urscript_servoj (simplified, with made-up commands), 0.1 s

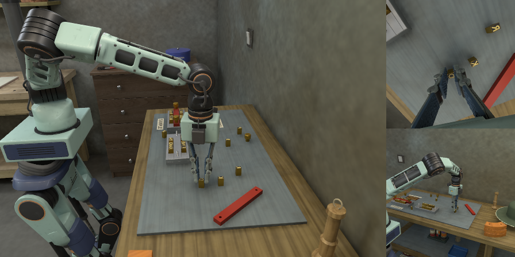R joints 67 56 62 88 -52 68 -72, 513 -270 46, 0 0 -100, 97 -23 0, 15. Torso joints 416. Base. Camera 460 -929 517, 5 90 -44, 100 -7 -3
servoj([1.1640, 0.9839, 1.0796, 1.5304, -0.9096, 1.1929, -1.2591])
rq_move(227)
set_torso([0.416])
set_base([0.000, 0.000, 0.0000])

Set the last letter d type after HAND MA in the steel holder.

servoj([1.1649, 0.9802, 1.0818, 1.5311, -0.9067, 1.1952, -1.2593])
rq_move(238)
